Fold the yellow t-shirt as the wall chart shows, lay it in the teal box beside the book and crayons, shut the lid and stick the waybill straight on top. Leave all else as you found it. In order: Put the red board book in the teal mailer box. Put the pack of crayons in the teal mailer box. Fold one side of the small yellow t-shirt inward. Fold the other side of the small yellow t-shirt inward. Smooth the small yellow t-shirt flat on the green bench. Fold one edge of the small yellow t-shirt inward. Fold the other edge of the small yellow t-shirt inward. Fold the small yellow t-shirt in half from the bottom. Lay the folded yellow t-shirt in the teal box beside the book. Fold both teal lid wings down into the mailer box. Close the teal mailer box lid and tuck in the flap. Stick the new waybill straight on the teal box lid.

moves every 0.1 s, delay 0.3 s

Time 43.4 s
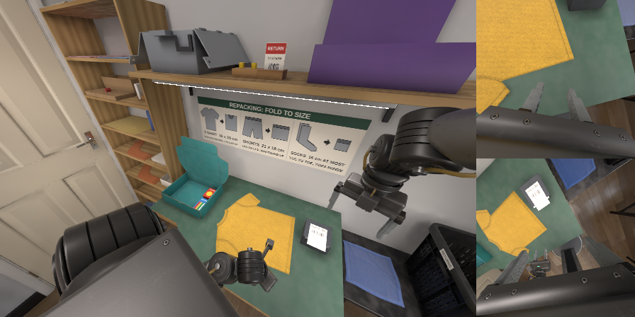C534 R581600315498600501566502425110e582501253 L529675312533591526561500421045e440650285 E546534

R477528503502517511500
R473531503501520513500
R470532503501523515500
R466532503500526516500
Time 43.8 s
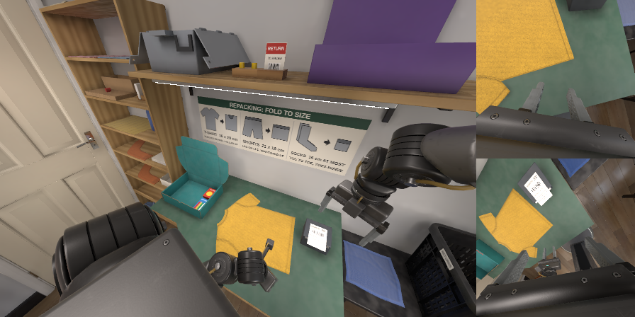C534 R575608316490599503554508416110e587506254 L529675312533591526561500421045e440650284 E546534

R462531502499529518500
R460530502497532520500
R459528502495535522500
R460524503493538525500
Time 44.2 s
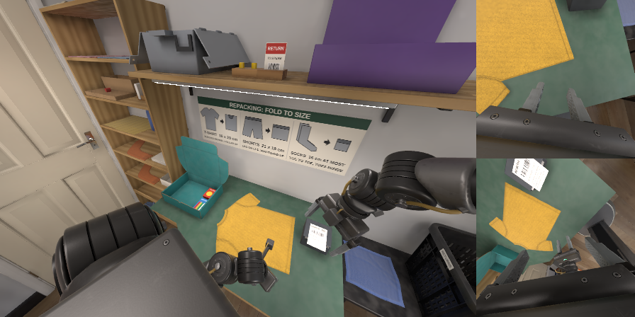C534 R563620318472596510523517404110e597518256 L529675312533591526561500421045e439650284 E546534

R461520503490540527500
R464517503488543529500
R468514504485545530500e523567486
R473511504482547532500e522571479
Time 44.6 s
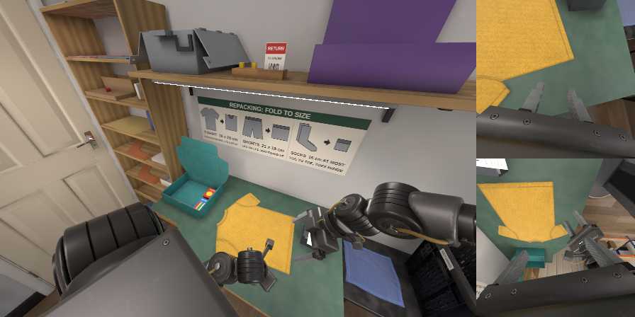C534 R546631319450583524465506407110e611543254 L529675312533591526561500421045e440650284 E546534

R481509504480548534500e518572475
R489509504478549536500e514573470
R497510504477550537500e509572466
R504509504476550538500e503569464
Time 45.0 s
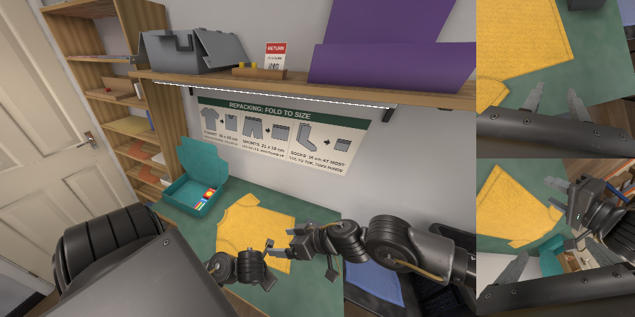C534 R536635321439569540427471439110e617562250 L529675312533591526561500421045e440650284 E546534

R510510504476551539500e497567462
R515510504476552540500e491565462
R521511502477552540500e486561462
R527511500479553540500e481557463
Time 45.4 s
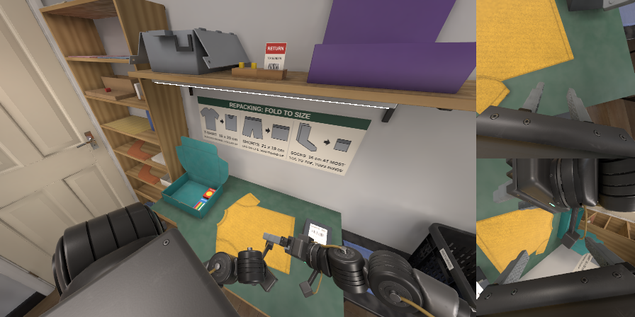C534 R535639322443554562435425505110e620589238 L529675312533591526561500421045e439650284 E546534

R533514496480554540500e477553463
R537516491481554539500e474548464
R540520484483555538500
R542523476484555537500
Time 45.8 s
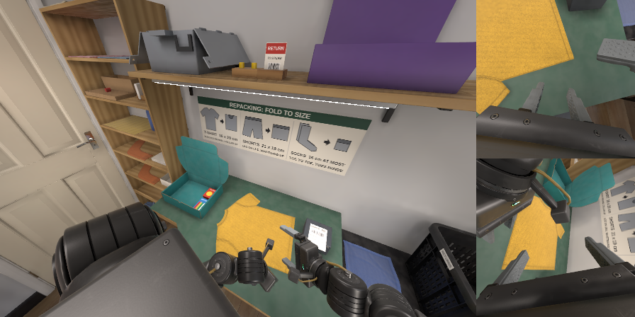C534 R544643323465550579503416554110e616613224 L529675312533591526561500421045e440650284 E546534

R540526469485553534500
R539527462487551531500e471530467
R536529457488550528500e472526468
R532528453489548525500e474521470
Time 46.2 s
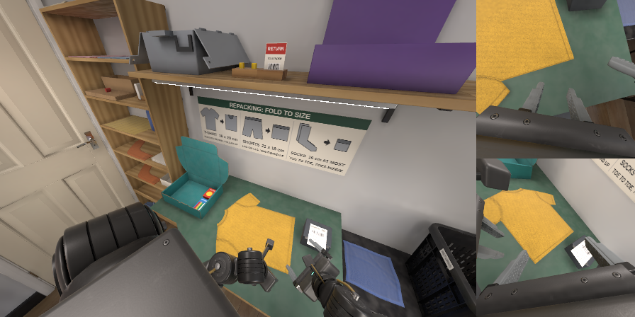C534 R559652315497559581576449540110e605630210 L529675312533591526561500421045e440650284 E546534

R527527451489545522500e475518472
R523525450490542518500e478514475
R518523451491538515500e481510477
R515519455492534512500e484508480
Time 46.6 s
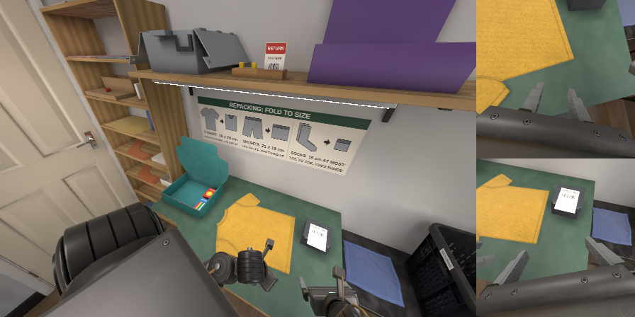C534 R572662298521574564598485485110e594641197 L529675312533591526561500421045e440650284 E546534

R511516459493529510500e484507482
R508512465494524507500e487506485
R505510470495520505500e489504488
R504507477496515503500
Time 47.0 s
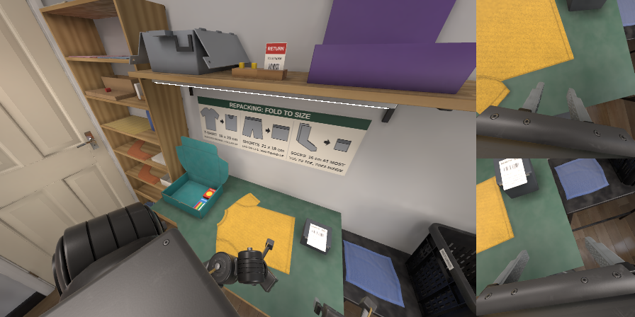C534 R579671280531586541581500441110e585646187 L529675312533591526561500421045e440650284 E546534

R502505485497510502500
R501502492498505501500
hold
R500500500
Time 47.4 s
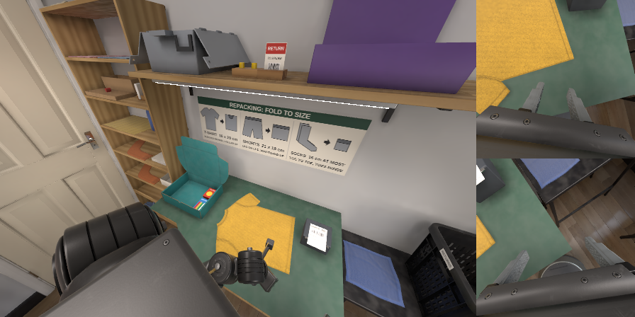C534 R581675268534590527563500422110e580648181 L529675312533591526561500421045e440650284 E546534

R500500501500500500500
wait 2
B500500507
B500500519
L499500500 B500500535
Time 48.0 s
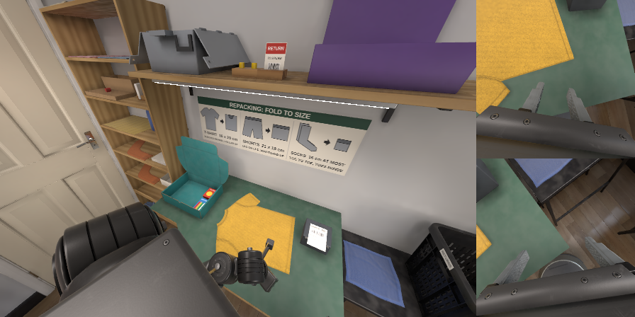C534 R581675267534591526561500421110e580648181 L529675312533591526561500421045e440650284 E546534

B500500549
R499500501 L498500501 B500500561
B500500570
R499500501 B500500575
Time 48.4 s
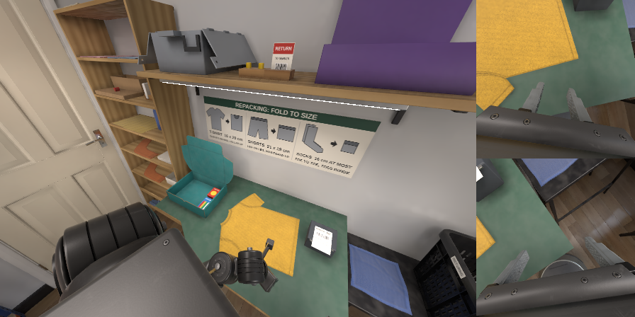C534 R581675267533591526561500421110e580648181 L529675312533591526561500421045e439650285 E546534

B500500576
B500500574
B500500571
B500500562
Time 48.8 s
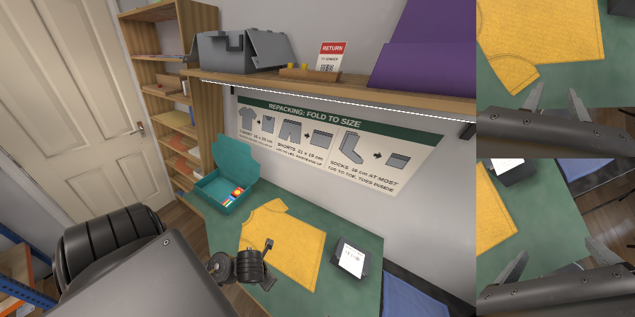C534 R581675268533591526561500421110e580648181 L529675312533591526561500421045e439650284 E546534

B500500551
B500500538
R501500499 B500500523
B502500509
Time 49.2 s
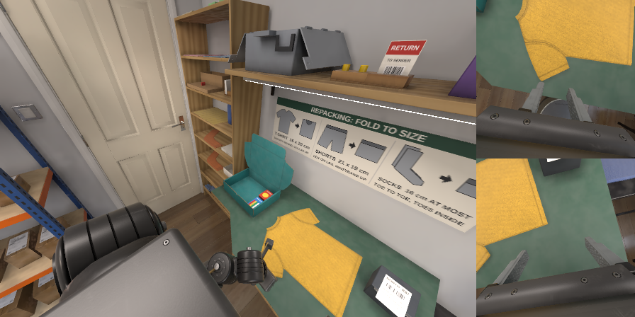C534 R581675268534591526561500421110e580648181 L529675312533591526561500421045e439650284 E546534

R501500498 L501500499 B512500501
L502500500 B527500499
B542500499
B551500499
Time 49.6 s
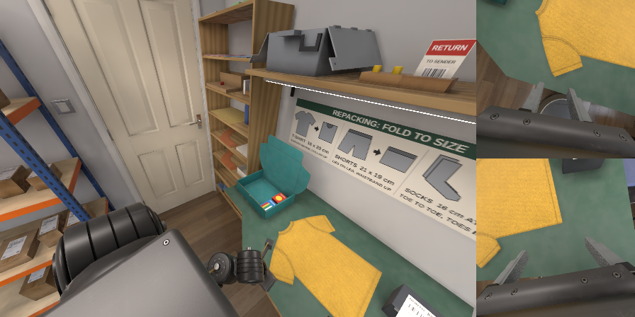C534 R581675268534591526561500421110e580648181 L529675312534591526561500421045e440650284 E546534

B553500500
B546500500
B533500500
B516500500
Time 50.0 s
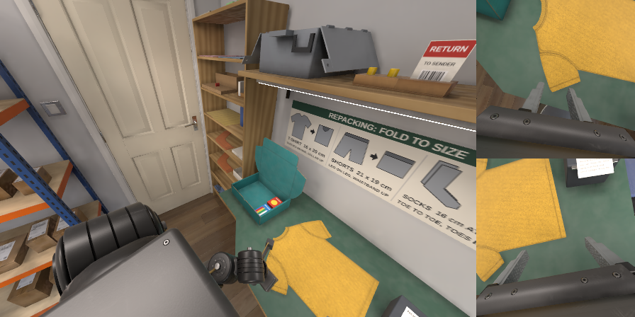C534 R581675267534591526561500421110e582648182 L529675312533591526561500421045e441650286 E546534

hold
hold
hold
hold
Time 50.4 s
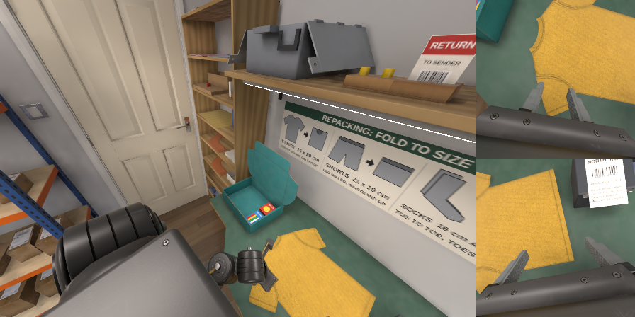C534 R580676267533591525561500421110e579648180 L529676312533591526561500421045e438650283 E546534

hold
E494503
E472514
E439531
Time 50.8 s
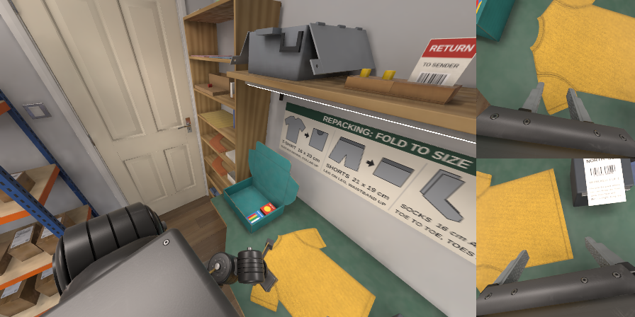C534 R581675267534591526561500421110e580648181 L530675312533591526561500421045e440650285 E546534

E406547
E384558
E380560
E396552
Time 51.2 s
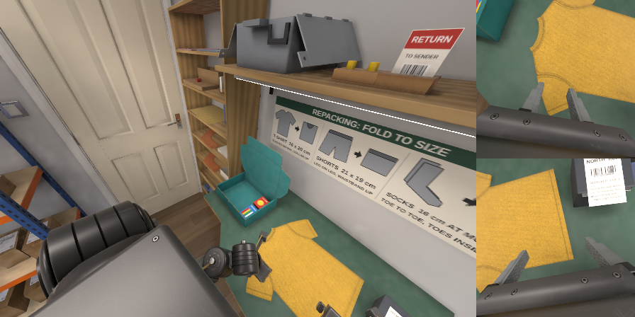C537 R577674275531591529568500427110e584647189 L522674315531591529568500427045e435649279 E541537

E429536
hold
hold
hold
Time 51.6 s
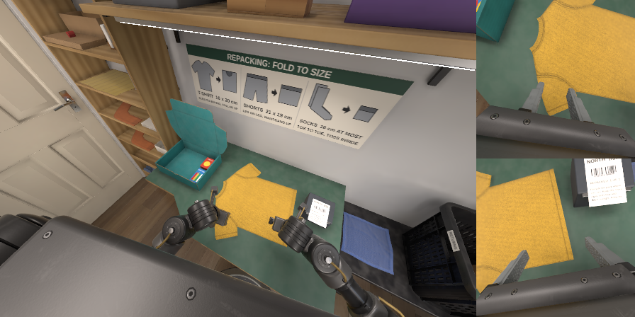C550 R547669306515591540594500466110e592642233 L480669317514591540594500466045e419644245 E513551

hold
hold
hold
R499509493496500501483 L502509490496500501500
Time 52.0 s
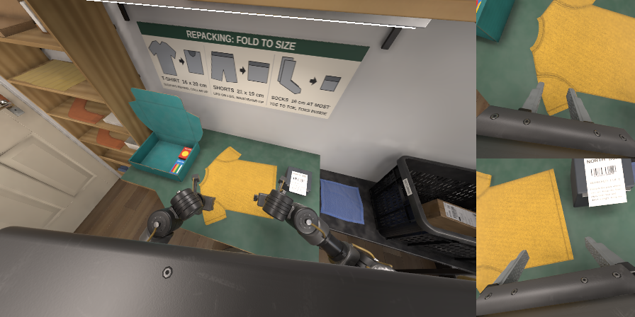C554 R537668313509591541598500478110e591640246 L469668314509591541598500478045e417643235 E506554

R499518487493500502465 L505518480493500501497
R499523483491500502500 L506523474491501502500
R499522484491501502460 L505522476491501502500
R499521487491501502462 L505521479491501502500
R500521490492501501460 L504520484491500501500
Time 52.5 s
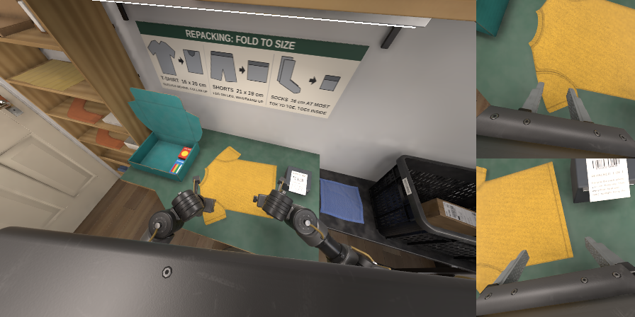C554 R537671310508593537598500478110e589642242 L469671311508592537598500479043e418643234 E506554

R500520492493500501473 L502520488492500501500
R500519494493500501500 L501519491493500501497
R499518496493500502500 L501519494493500502500
R499518497494500501500 L500518497493500502500
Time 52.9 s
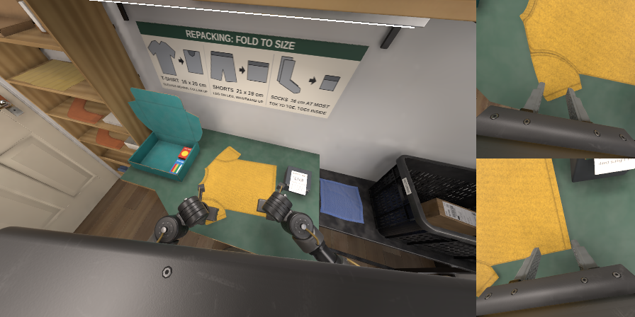C554 R536679305506596526597500477053e583644235 L471679303506596527597500477042e421643230 E506554

R499516499495500501500 L500516499494500501500
R500514499496500501500 L500514499496500501500
R500510500 L500510499
R500507500499500500500 L499507500
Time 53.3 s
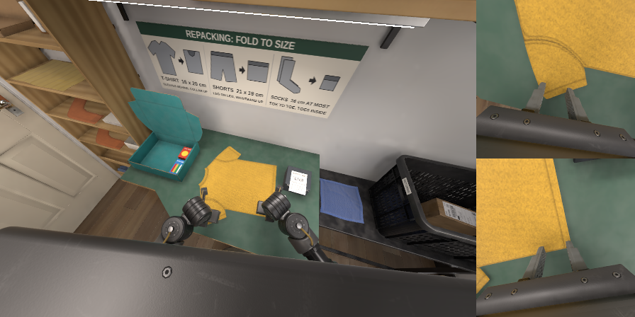C554 R536687304504598517597500478040e577645231 L471687301504598517597500478039e426643228 E506554

R500504500 L499504500
R500502500 L500503500
hold
R500501500
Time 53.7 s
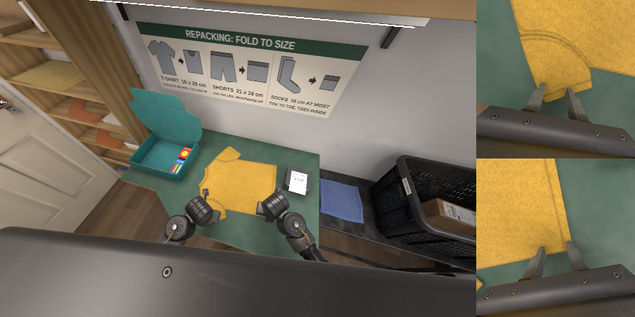C554 R536691303503599514597500478040e574645230 L471691300503599514597500478039e427644229 E506554

hold
hold
hold
R500502500500500500495 L500501500500500500496
hold
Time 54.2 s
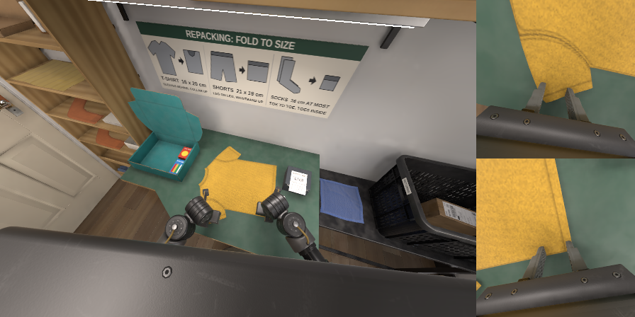C554 R536692303503599513597500478040e575645230 L471691300503599514597500478039e427644229 E506554

hold
hold
R500501500500500500495 L500501500500500500496
hold
hold
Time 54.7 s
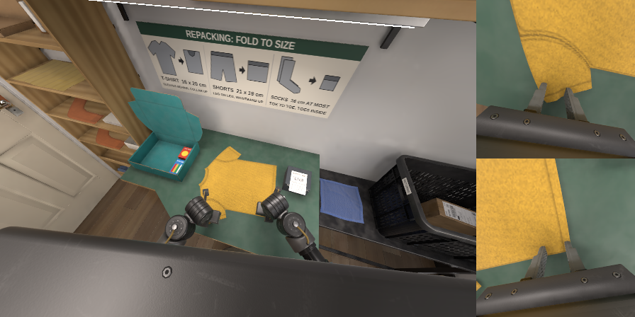C554 R536692303503599514597500478036e575645230 L471691300503599514597500477035e427644229 E506554

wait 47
R500502500500500500496 L499501500500500500495
hold
hold
hold
R500502500500500500495 L500502500499500501495
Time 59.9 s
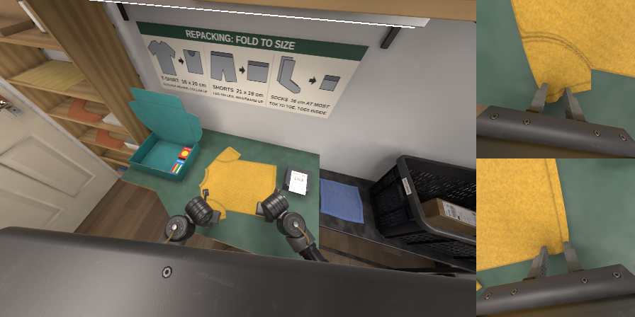C554 R536692303503599514597500478031e575645230 L471691300504599514597500477031e427644229 E506554

hold
hold
hold
R501502500500500500495 L500501500500500500496
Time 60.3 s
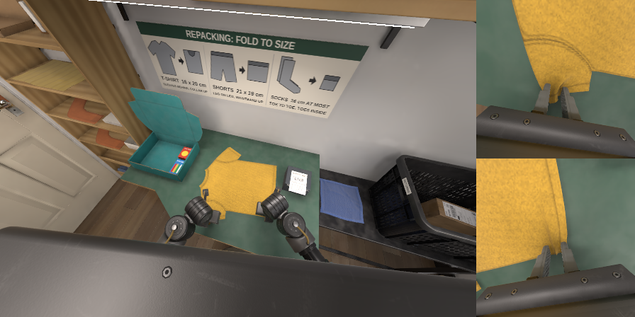C554 R536692303503599514597500478022e575645230 L471691300504599514597500477021e427644229 E506554

hold
hold
hold
R500502500500500500496 L499501500500500500495
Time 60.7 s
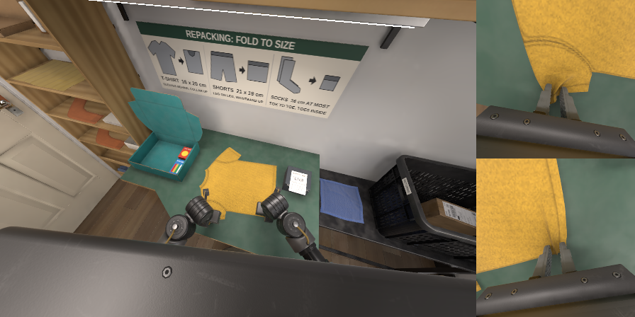C554 R536692303503599514597500478017e575645230 L471691300503599513597500477017e427644229 E506554

hold
hold
hold
R500502500500500500493 L499502500500500500494
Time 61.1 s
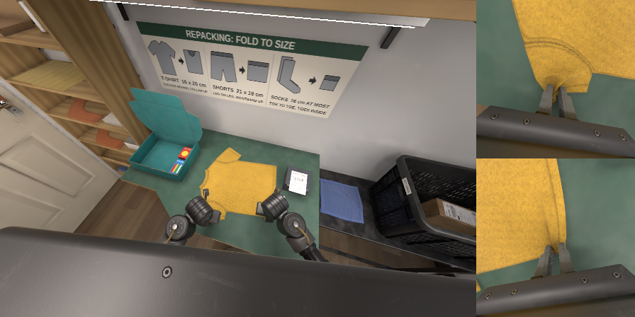C554 R536692303503599514597500478014e575645230 L471691300503599513597500477013e427644229 E506554

R500502500500500500493 L499501500500500500494
hold
hold
hold
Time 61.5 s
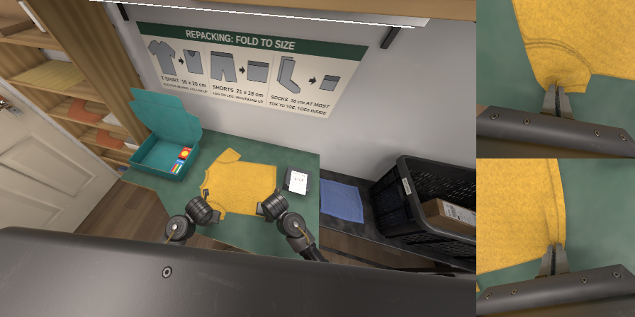C554 R536692303503599514597500478005e575645230 L471691300504599513597499477004e427644229 E506554

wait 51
R501499502 L500497505504500500500
R501496504501500500500 L501492509507500499500
R501494506 L502486513509500498495
R500492507 L504483514508500498500
R501491507501500500500 L504481515507500499500
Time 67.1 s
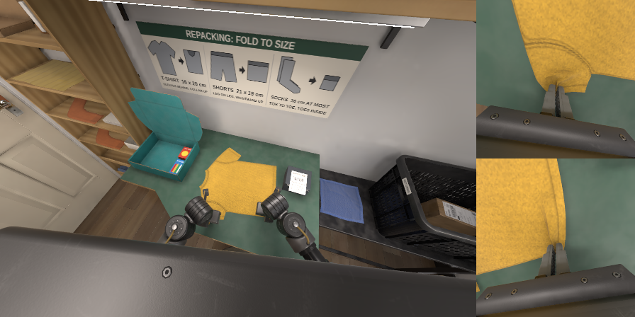C554 R536692303503599514597500478005e575645230 L471691301504599515597500477004e426644229 E506554

R501490507 L504480516506500499500
R502490508501500499500 L504479518506500499500
R501490509 L505478520505500498500
R501489509501500500500 L505477520504500499500
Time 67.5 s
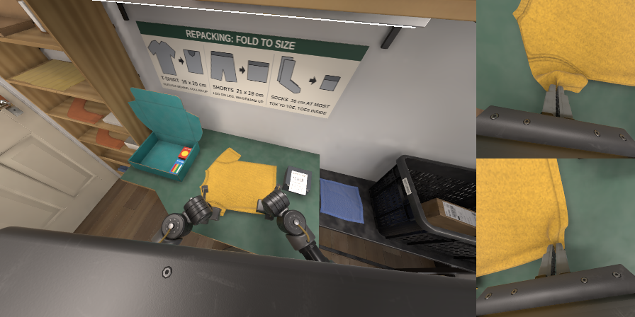C554 R537688306503599515597500478005e574645232 L473684306506596526597500478003e419643236 E506554

R501489509 L505476521504500499500
R502489509 L505476522504500500500
R502489510 L505477522503500499500
R501489510 L505478523
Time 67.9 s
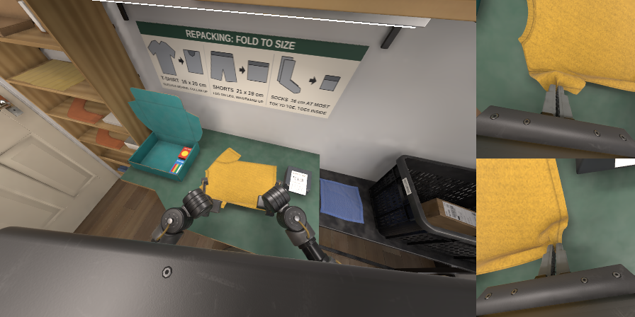C554 R537685309504599516597500478005e573645234 L474677313508595531597499478003e423644238 E506554

R501490511 L505480523502500500500
R502492511 L505483524
R502494511 L506488524
R501498511 L505496524
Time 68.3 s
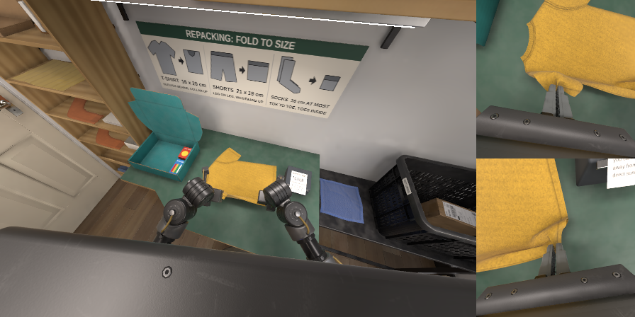C554 R537681313503599517598500478005e571645237 L476668321509593535597499478003e430645243 E506554

R501500510 L505503522
R501501507 L503504515500500500500
hold
L500500501
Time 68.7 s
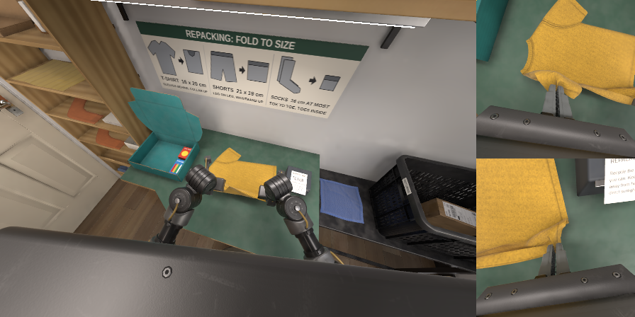C554 R538678317503599517597500478005e568645241 L479663331508593536597500478003e437645253 E506554

hold
hold
hold
hold
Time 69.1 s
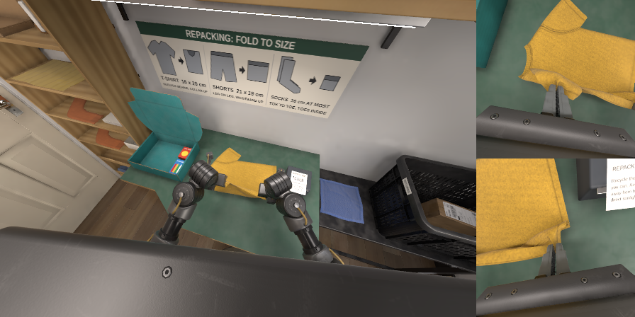C554 R538678319503599517597500478005e568645242 L479664334508593536597500478003e437645255 E506554

hold
hold
hold
hold
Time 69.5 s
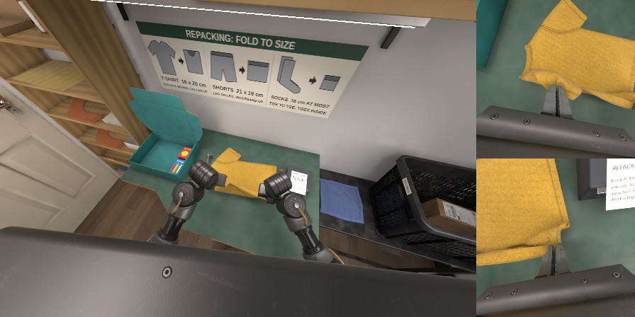C554 R538678319503599517597500478005e568645242 L479664334508593536597500478003e437645255 E506554

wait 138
Re505500502
Re510499505
Re513498507
Re513498508
R500501501 L501503503498500500500
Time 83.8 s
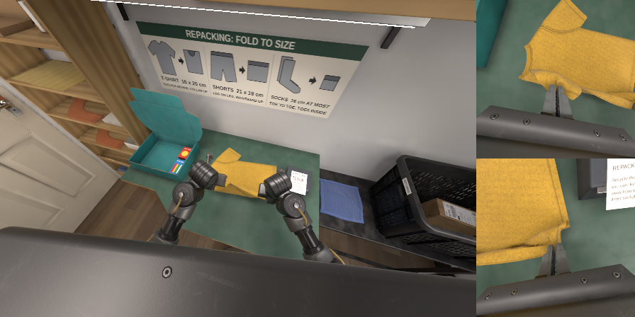C554 R538678319503599517598500478005e569644242 L479664334508593536597500478003e437645255 E506554

R499503502499500500500 L501508508496500501500
R498505504498500500500 L502513513494500501500
R498505505497500500500 L502515515494500502500
R498506505497500501500 L503515516493500501500
